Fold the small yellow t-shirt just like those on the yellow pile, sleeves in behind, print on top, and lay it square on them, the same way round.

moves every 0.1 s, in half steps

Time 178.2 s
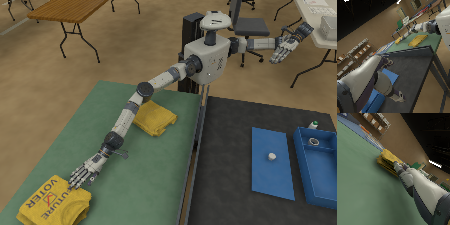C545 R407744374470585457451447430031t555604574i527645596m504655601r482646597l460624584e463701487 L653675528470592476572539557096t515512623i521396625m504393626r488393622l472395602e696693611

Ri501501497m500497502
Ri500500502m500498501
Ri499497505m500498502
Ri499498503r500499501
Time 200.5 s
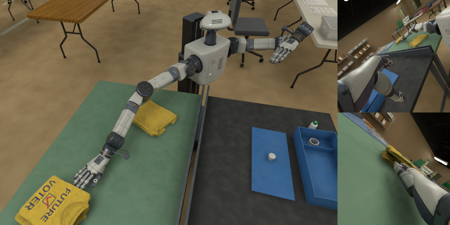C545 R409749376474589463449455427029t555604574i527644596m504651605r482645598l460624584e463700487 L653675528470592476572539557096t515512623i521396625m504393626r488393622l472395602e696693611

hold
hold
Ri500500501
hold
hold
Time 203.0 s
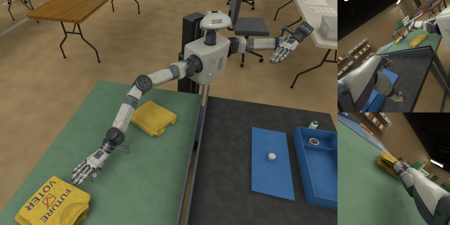C545 R409741377471586459451449429027t555604574i527643596m504650607r482645598l460624584e461691490 L653675528470592476572539557096t515512623i521396625m504393626r488393622l472395602e696693611

R486500480
R486498476496500502500
R484500478
R484502484
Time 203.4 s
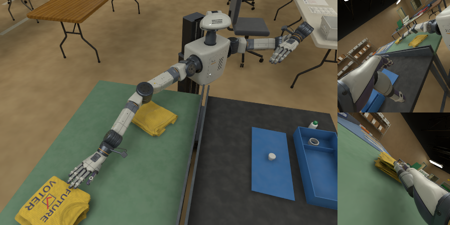C545 R406741372470585457451448430028t555604574i527643596m504650606r482645598l460624584e464701486 L653675528470592476572539557096t515512623i521396625m504393626r488393622l472395602e696693611

R486506490
R490506492
R494510492
R498514494
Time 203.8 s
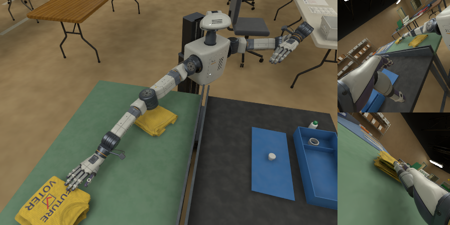C545 R405742371471585457451448430028t555604574i527643596m504651606r482645598l460624584e470708481 L653675528470592476572539557096t515512623i521396625m504393626r488393622l472395602e696693611

R500514496
R500512498m500503496
R500512498
R498508502m501502497e498506502
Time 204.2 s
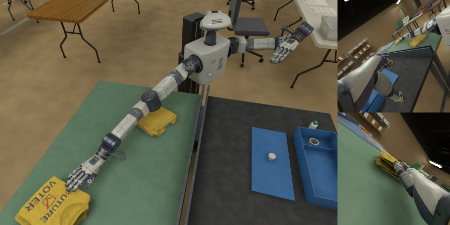C545 R405744370470585456452447431029t555604574i527643596m504653602r482645597l460624584e474709478 L653675528470592475572539557096t515512623i521396625m504393626r488393622l472395602e696693611

R500506504m501501497r500501499e478504520
R504504506m501501497e462498531
R506506508i500500501m500497502r500499500e464492531
R508504506m500497502r500499500
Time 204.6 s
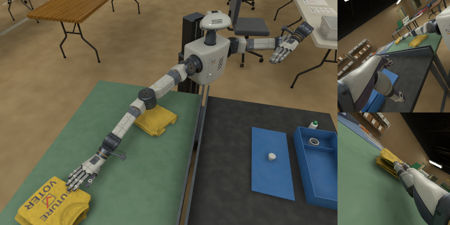C545 R405744372470585457452447430030t555604574i527644596m505653603r482645597l460624584e468709482 L653675528470592475572539557096t515512623i521396625m504393626r488393622l472395602e696693611

R506504506i500499502m500500497r500499501
R506506506i500499501m500502495
R506506506i500500499m500499498
R506506506m500503494
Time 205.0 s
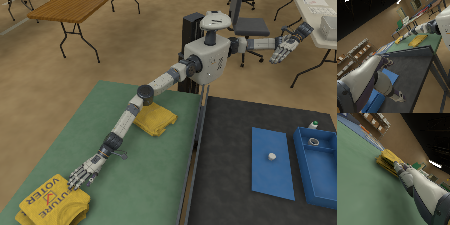C545 R406745373470585457452447430030t555604574i527645595m505654599r482646597l460624584e465705485 L653675528470592476572539557096t515512623i521396625m504393626r488393622l472395602e696693612

R506504506i500499501m500501501
R506504506r500499501
R506504506m500497505
R506506504i499498503
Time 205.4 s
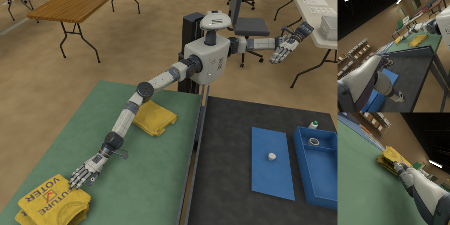C545 R407745374470585457452447430031t555604574i527644595m505655600r482645597l460624584e463700487 L653675528470592476572539557096t515512623i521396625m504393626r488393622l472395602e696693611

R506506504r500499501
R506506506i500498503
R504506506
R504506506i501499501m500498503
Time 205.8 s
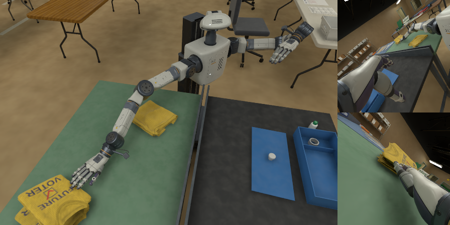C545 R408746375470585456452447430030t555604574i527644597m504654600r482644598l460624584e463697487 L653675528470592476572539557096t515512623i521396625m504393626r488393622l472395602e696693611

R504506506
R504506506m500498503
R504504506m500497504
R504506506
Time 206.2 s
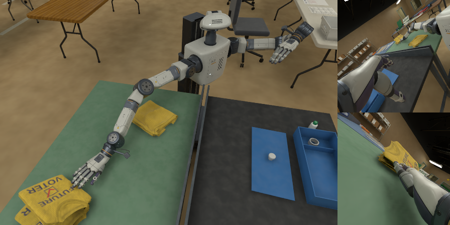C545 R408747376470585456452447430030t555604574i527643598m504655601r482644598l460624584e463695487 L653675528470592476572539557096t515512623i521396625m504393626r488393622l472395602e696693611

R504506506i500500499
R504506506m500498502
R504504506
R504504506
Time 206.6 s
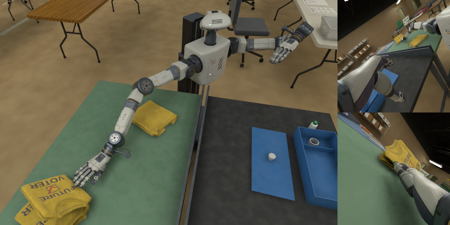C545 R409748377470585457452447430029t555604574i527643597m504653602r482644598l460624584e462693488 L653675528470592476572539557096t515512623i521396625m504393626r488393622l472395602e696693611

R504506506m500498502
R504506506
R504506506
Rm501498502
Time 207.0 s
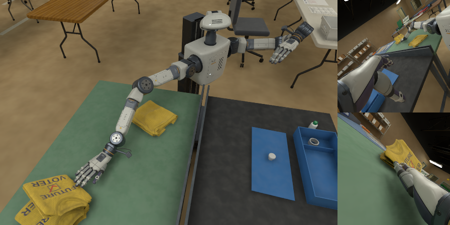C545 R410749378470585457452447430029t555604574i527643597m504653602r482644598l460624584e462691488 L653675528470592476572539557096t515512623i521396625m504393626r488393622l472395602e696693611

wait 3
Rm500499501
hold
R502502502
hold
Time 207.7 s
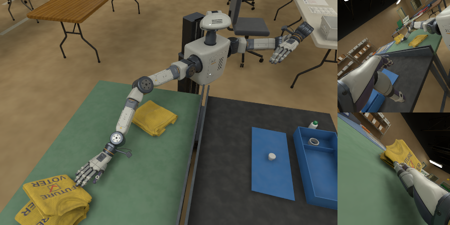C545 R410749378470585457452447430029t555604574i527643597m504652603r482644598l460624584e462691489 L653675528470592476572539557096t515512623i521396625m504393626r488393622l472395602e696693611

hold
R500502500
hold
Rm500500501
hold
R500502502m500500501
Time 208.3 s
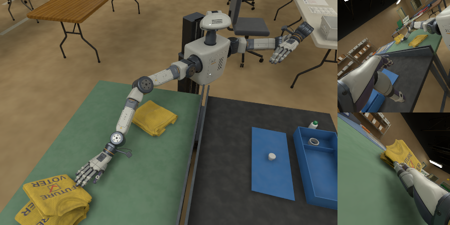C545 R410749378470585457452447430029t555604574i527643597m504653602r482644598l460624584e462691489 L653675528470592476572539557096t515512623i521396625m504393626r488393622l472395602e696693611

R500502504m500499502
R500502504m500499500
R500504506m500497503
R502504506m500499501
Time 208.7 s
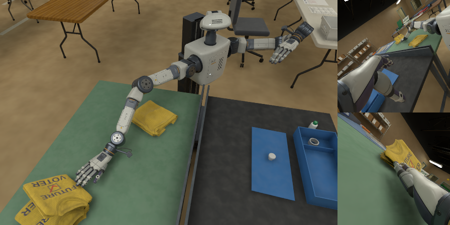C545 R410749379470585457452447430029t555604574i527643597m504653603r482644598l460624584e462690489 L653675528470592476572539557096t515512623i521396625m504393626r488393622l472395602e696693611

R502504506m500500499
R502504506m500501499
hold
R500502504500502500500
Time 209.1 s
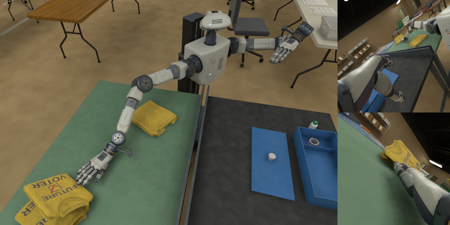C545 R411750380470585457452447430030t555604574i527643597m504654601r482644598l460624584e461689490 L653675528470592476572539557096t515512623i521396625m504393626r488393622l472395602e696693611

R502502506
R502502504m500499500
Rm500499500
Rm500499501
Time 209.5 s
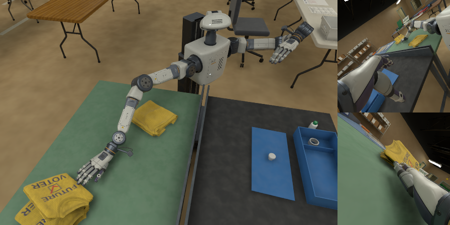C545 R411750381469585457451447431029t555604574i527643597m505654601r482644598l460624584e461688490 L653675528470592476572539557096t515512623i521396625m504393626r488393622l472395602e696693611

Rm500499502
hold
hold
R498498500
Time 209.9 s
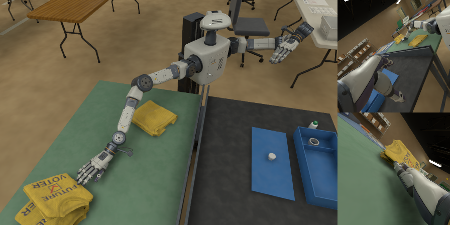C545 R411750381470585457451447431029t555604574i527643597m505653602r482644598l460624584e461689490 L653675528470592476572539557096t515512623i521396625m504393626r488393622l472395602e696693611

R498496498
R498494498
R498494498m499500500
R498494496
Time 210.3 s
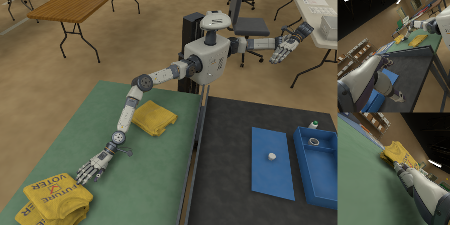C545 R411749381469585457451447431029t555604574i527643597m505653602r482644598l460624584e461688490 L653675528470592476572539557096t515512623i521396625m504393626r488393622l472395602e696693611

R498494496m499500499
R498496498m500500499
R498494498m500499500
R498494498
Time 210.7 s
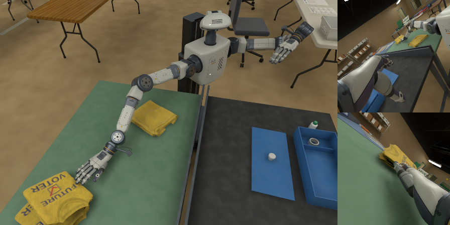C545 R410747380469585457451447431029t555604574i527643597m504654601r482644598l460624584e462688490 L653675528470592476572539557096t515512623i521396625m504393626r488393622l472395602e696693611

R498494498m500499502
R498496496m500499502
R496496496
R498498496i499499501m501499501
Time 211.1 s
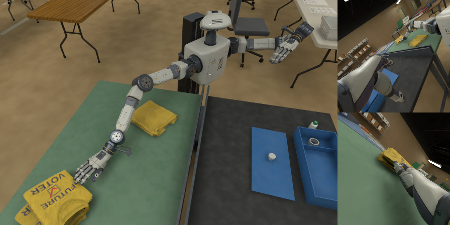C545 R410746379469585457451447431029t555604574i527643596m504653602r482644598l460624584e462688489 L653675528470592476572539557096t515512623i521396625m504393626r488393622l472395602e696693611

R498496498i499500500
R498496498
R496494496i500499501
R496496496
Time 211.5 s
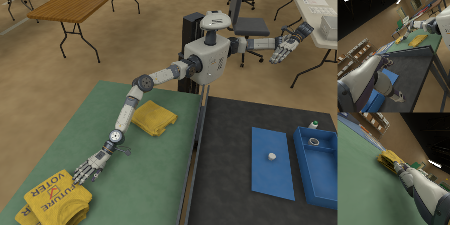C545 R409745379469585457451447431029t555604574i526643596m505653602r482644598l460624584e462688489 L653675528470592476572539557096t515512623i521396625m504393626r488393622l472395602e696693611

R498496496
R496490492m500499501
R492486488i500500501m499500500
R496488484502498500500
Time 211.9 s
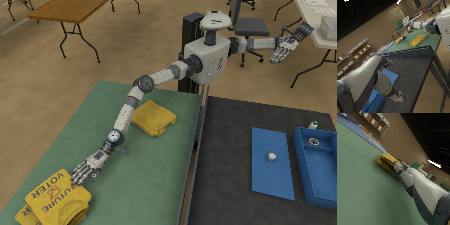C545 R408743377470585457451447431028t555604574i527642597m505653602r482644598l460624584e463689487 L653675528470592476572539557096t515512623i521396625m504393626r488393622l472395602e696693611

R500494480i500501500
R508498474500496500500i500501499
R504500478
R496498488
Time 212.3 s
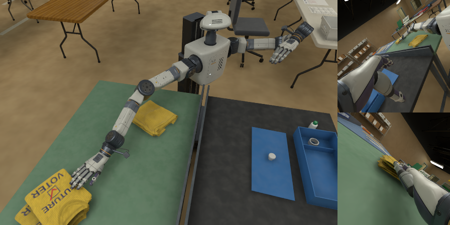C545 R409742373471585457452448429029t555604574i527643597m504653602r482644598l460624584e464698486 L653675528470592476572539557096t515512623i521396625m504393626r488393622l472395602e696693611

R498496492e498566500
R504498488e512564496
R508504488e516548488
R510500486
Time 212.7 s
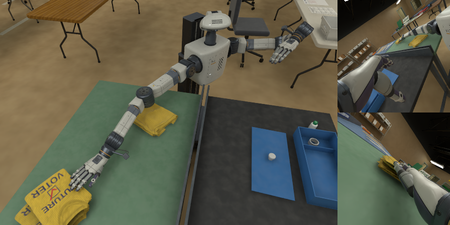C545 R410742370471585457452448429029t555604574i527644597m504653602r482644598l460624584e465709485 L653675528470592476572539557096t515512623i521396625m504393626r488393622l472395602e696693611

hold
hold
hold
hold
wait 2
